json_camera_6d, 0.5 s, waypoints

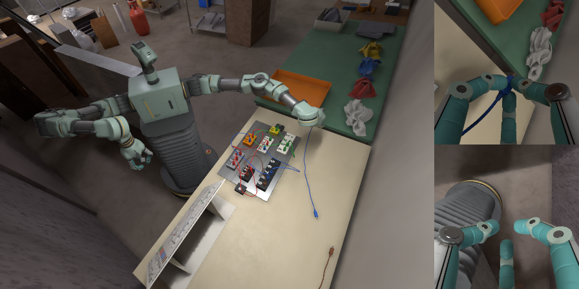R -335 81 881, 10 59 80, -96 27 -7, 23, tips 0 -19 146, 17 9 147, -17 10 147. L 524 -135 1008, 60 -7 80, 39 -84 -37, 9, tips 0 15 147, 12 0 144, -10 -2 143. Base. Camera 947, -10 -59 -80
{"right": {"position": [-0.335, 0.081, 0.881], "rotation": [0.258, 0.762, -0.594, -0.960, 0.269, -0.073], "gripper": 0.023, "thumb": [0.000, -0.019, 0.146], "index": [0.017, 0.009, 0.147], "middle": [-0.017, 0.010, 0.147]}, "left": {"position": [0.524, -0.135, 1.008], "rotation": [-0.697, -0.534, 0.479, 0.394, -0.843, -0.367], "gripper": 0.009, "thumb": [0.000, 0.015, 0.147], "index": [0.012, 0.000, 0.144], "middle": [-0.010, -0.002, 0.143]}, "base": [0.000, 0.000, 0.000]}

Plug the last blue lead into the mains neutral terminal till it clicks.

{"right": {"position": [-0.336, 0.080, 0.880], "rotation": [0.259, 0.763, -0.592, -0.960, 0.269, -0.073], "gripper": 0.023, "thumb": [0.000, -0.019, 0.146], "index": [0.017, 0.009, 0.147], "middle": [-0.017, 0.010, 0.147]}, "left": {"position": [0.455, -0.113, 0.997], "rotation": [-0.786, -0.446, 0.428, 0.554, -0.816, 0.166], "gripper": 0.000, "thumb": [0.000, 0.014, 0.147], "index": [-0.004, 0.000, 0.136], "middle": [0.004, 0.001, 0.135]}, "base": [0.000, 0.000, 0.001]}
